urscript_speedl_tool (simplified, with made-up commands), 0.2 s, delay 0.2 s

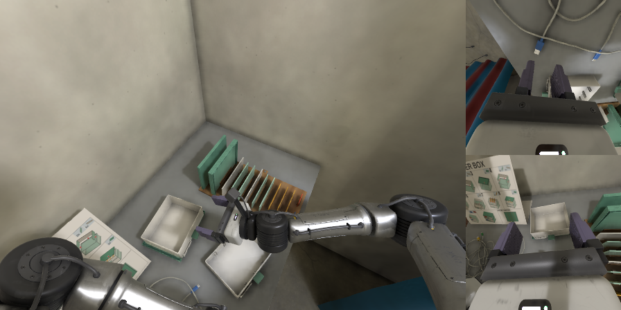R -61 552 238, -88 32 35, 37 0 93, 85. L -34 724 -8, 0 100 0, -60 0 80, 32. Base. Head -23 51. Camera 821, 0 77 63, 100 0 0

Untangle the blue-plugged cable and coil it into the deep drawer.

right: speedl(in_tool([0.000, 0.000, 0.000, 0.00, 0.00, 0.00]), a=5)
right: rq_move(24)
left: speedl(in_tool([0.002, -0.015, 0.021, 0.00, 0.00, 0.38]), a=5)
left: rq_move(169)
set_base([0.000, 0.000, 0.00])
set_head([0.00, 0.00])
